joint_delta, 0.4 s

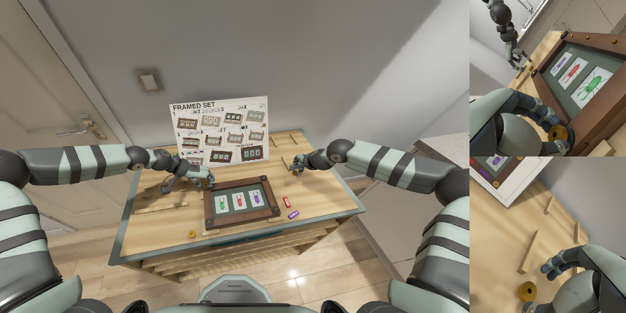R joints 110 51 58 100 49 20 -40, 566 -279 895, -1 0 -100, 100 -8 -1, 40, tips 13 16 104, 19 69 105, 5 69 105, -8 34 55. L joints 121 43 38 108 9 -23 -95, 471 114 921, 2 -14 -99, -19 97 -14, 17, tips 12 -23 104, 20 -52 105, 5 -54 105, -9 -37 46. Torso joints 717. Base. Head 0 47. Camera 134 0 1450, 68 0 -73, 0 -100 0

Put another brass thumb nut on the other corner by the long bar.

R493496498493492501496489t500511499i500493500m500493500r500500499 L497500499499498502498485t501485496i499506498m499508497r500501501 B500500500
